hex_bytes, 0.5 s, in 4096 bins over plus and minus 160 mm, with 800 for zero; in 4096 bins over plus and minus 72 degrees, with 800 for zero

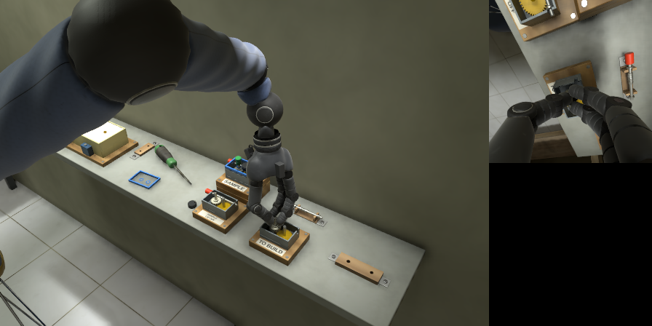R 40 681 700, 6 98 -20, 85 6 53, 0, tips 0 -10 176, 15 6 176, -15 9 178. Base. Camera 758, -2 60 80, 100 4 0

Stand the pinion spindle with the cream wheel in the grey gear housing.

80B7FC826800800800FFF800800800800800800800800800800800800
